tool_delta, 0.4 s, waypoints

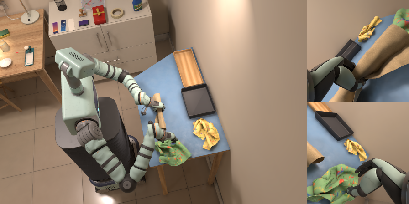R -47 1465 636, -17 99 -2, 97 17 18, 40, tips 13 13 105, 18 66 105, 3 66 106. L -96 1564 886, 3 100 1, -99 3 -15, 7, tips 13 -28 103, 18 -47 104, 4 -48 105. Base. Camera 1616, -7 85 52, 100 9 0

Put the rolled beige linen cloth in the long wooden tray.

R500500500500500500499t500500500i500500500m500499500 L495494489499500500493t500494499i499503499m500502499 B500500500
